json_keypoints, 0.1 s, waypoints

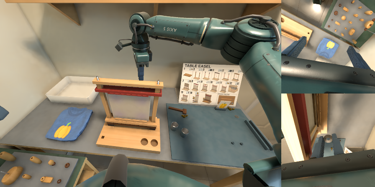R 534 -87 341, 0 0 -100, 100 -2 0, 22. L 290 300 440, 0 0 -100, 0 100 0, 110. Base. Camera 112 -14 608, 74 -13 -66, -17 -99 0
{"right": {"points": [533.9, -87.0, 460.5, 512.7, -86.9, 340.6, 554.6, -87.7, 340.5]}, "left": {"points": [290.3, 300.5, 560.0, 290.3, 365.5, 440.0, 290.5, 235.5, 440.0]}, "base": [0.0, 0.0, 0.000]}

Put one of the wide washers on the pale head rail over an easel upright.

{"right": {"points": [528.0, -15.0, 491.0, 508.0, -15.1, 371.0, 548.2, -15.8, 371.1]}, "left": {"points": [290.4, 300.5, 560.6, 290.3, 365.4, 440.6, 290.5, 235.4, 440.6]}, "base": [0.3, 0.0, 0.001]}
